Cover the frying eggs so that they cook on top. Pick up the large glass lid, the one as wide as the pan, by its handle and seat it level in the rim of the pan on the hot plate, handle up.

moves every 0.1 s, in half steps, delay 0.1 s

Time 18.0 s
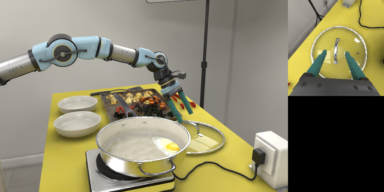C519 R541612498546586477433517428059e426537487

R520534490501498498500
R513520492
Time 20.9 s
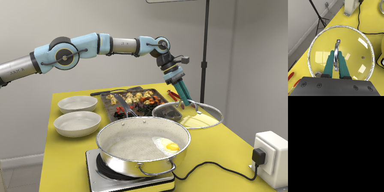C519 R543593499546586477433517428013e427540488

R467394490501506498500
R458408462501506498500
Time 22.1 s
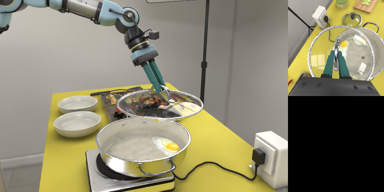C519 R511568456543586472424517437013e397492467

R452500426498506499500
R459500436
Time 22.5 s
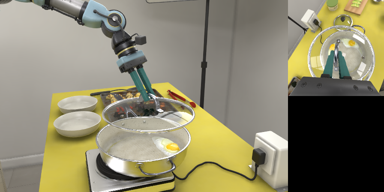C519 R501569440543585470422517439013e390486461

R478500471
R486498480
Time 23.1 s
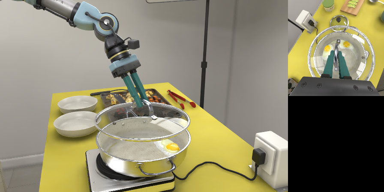C519 R497571434542585470422517439013e386484458

R498494499
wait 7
R499504502
R501514503
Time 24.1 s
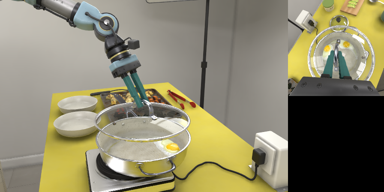C519 R497571434542585470422517439013e386484458

R501524504502500501500
R501528504
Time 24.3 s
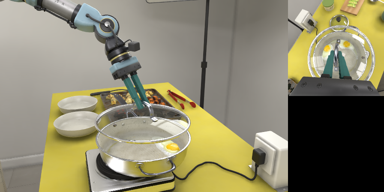C519 R498573434542585470422517439013e387484459

R501530503
R499526502
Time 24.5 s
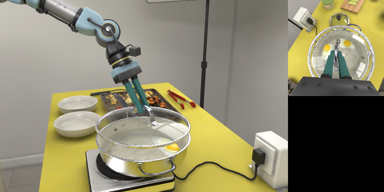C519 R498576434542586470422517440013e389485458

R497520501
R497514501
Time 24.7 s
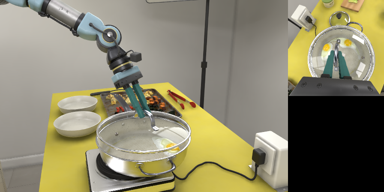C519 R498580435542586470422517440013e390486459

R498512499
R496508499
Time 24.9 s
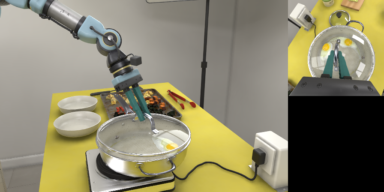C519 R498583435542586470422517440013e391487459

R497504501
R497504501500500500500
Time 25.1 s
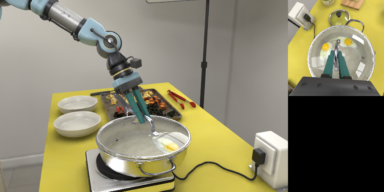C519 R498584435542586470422518440013e392487459

hold
hold
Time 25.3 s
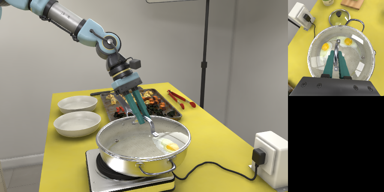C519 R498584435543585471422518440013e392487459

hold
R500502500499500502540
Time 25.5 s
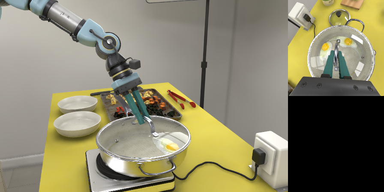C519 R498584435543585471422518440013e392487459

R500502500499500502540
R500500500499500502540
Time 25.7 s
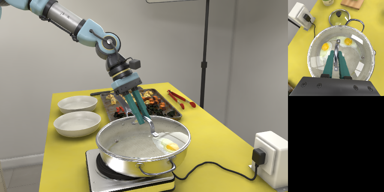C519 R498584435543585471422518440018e392487459

R497496501500500500537
R492488504
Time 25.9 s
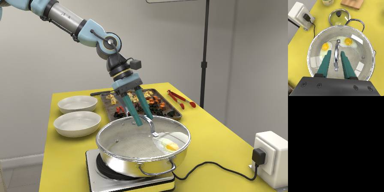C519 R498585435542586470422518440036e392488459

R487476506
R481458510
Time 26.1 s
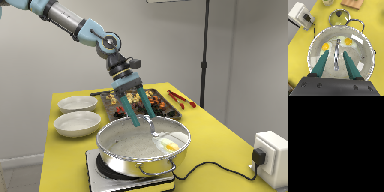C519 R498584435543586470422518440054e391487459

R474442514
R469428515
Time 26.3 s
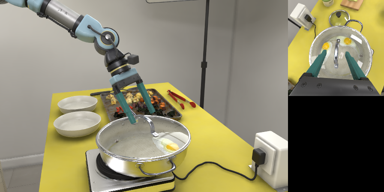C519 R496580436543586471422518440064e388485460

R467420514
R471424511
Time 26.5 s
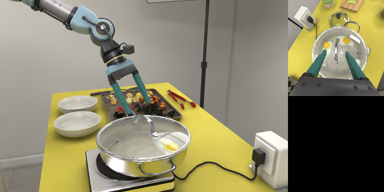C519 R493572438543585470422518440064e383482460

R476434508
R483448505
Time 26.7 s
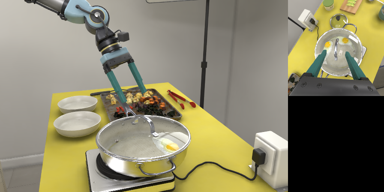C519 R490564439543585470422518440064e378479460

R488460504
R493474502
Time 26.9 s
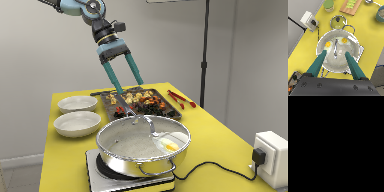C519 R488558440543585470422518440064e375478460

R496484501
hold
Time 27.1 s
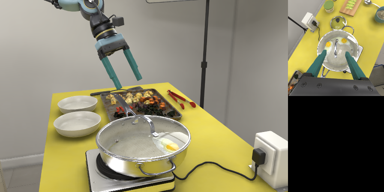C519 R487555440543585470422518440064e373477460

hold
hold
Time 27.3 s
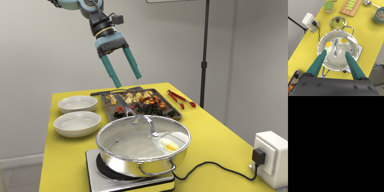C519 R487555440543586470422518440064e373477460

hold
hold
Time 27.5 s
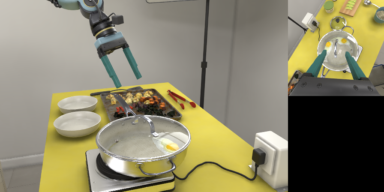C519 R487555440542586470422518440064e373477460

hold
hold
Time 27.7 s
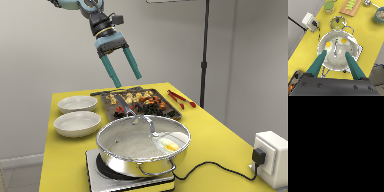C519 R487555440542586470422518440064e373477460

hold
hold
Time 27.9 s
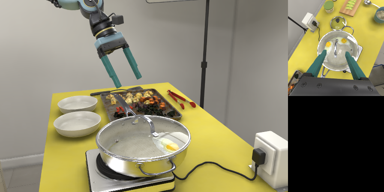C519 R487555440542586470422518440064e373477460

done
